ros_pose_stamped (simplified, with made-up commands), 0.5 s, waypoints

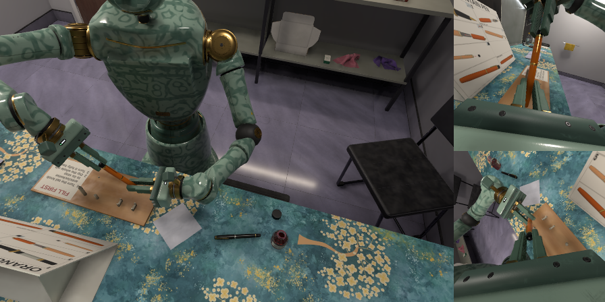R 566 -63 962, 6 59 -81, 73 -58 -37, 13. L 569 4 865, -6 -99 -9, -100 6 -2, 13. Base. Camera 969 280 1563, -62 0 -79, -4 100 3
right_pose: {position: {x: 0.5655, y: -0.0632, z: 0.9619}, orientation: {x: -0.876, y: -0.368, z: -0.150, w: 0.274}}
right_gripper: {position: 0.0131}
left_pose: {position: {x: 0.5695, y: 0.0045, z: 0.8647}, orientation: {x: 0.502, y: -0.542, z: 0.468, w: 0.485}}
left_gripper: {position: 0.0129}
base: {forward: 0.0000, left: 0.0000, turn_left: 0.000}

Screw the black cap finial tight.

right_pose: {position: {x: 0.5656, y: -0.0633, z: 0.9622}, orientation: {x: -0.876, y: -0.367, z: -0.149, w: 0.274}}
right_gripper: {position: 0.0301}
left_pose: {position: {x: 0.5695, y: 0.0041, z: 0.8651}, orientation: {x: 0.503, y: -0.542, z: 0.470, w: 0.482}}
left_gripper: {position: 0.0005}
